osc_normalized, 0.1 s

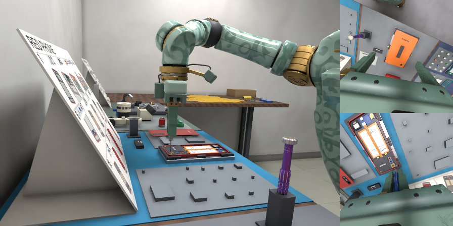R 568 -244 78, 0 0 -100, 32 95 0, 13. L 535 224 234, 0 0 -100, 0 100 0, 110. Base. Camera 807 268 221, -40 -90 -18, -91 40 5

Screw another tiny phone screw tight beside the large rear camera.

[0.000, -0.006, -0.006, 0.000, 0.000, 0.000, 0.99, 0.000, 0.000, 0.000, 0.000, 0.000, 0.000, -1.00, 0.000, 0.000, 0.000]
